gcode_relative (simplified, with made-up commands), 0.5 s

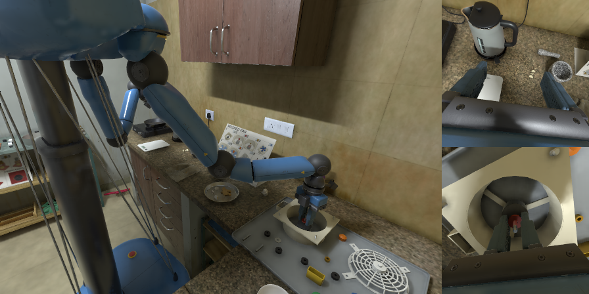R 389 -657 795, -1 0 -100, -38 -92 0, 22. L 513 339 1021, 70 -12 -71, -16 -99 0, 94. Base. Camera -283 -775 1326, 73 57 -39, 63 -78 3

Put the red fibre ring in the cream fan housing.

T1 G91 G1 X-0.1 Y0.0 Z-14.1 A0.0 B0.0 C0.0 S12.4
